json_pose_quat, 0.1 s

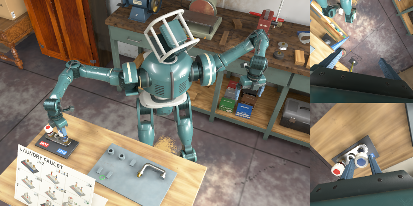R 207 -610 126, -1 0 -100, 81 58 0, 40. L 310 354 325, 0 0 -100, 0 100 0, 110. Base. Camera 1277 -284 1384, -68 12 -72, 17 98 -1
{"right": {"position": [0.207, -0.610, 0.126], "rotation": [0.005, -0.458, -0.889, 0.000], "gripper": 0.040}, "left": {"position": [0.310, 0.354, 0.325], "rotation": [0.000, -0.001, 1.000, 0.000], "gripper": 0.110}, "base": [0.000, 0.000, 0.000]}

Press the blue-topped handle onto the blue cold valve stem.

{"right": {"position": [0.207, -0.610, 0.123], "gripper": 0.001}}
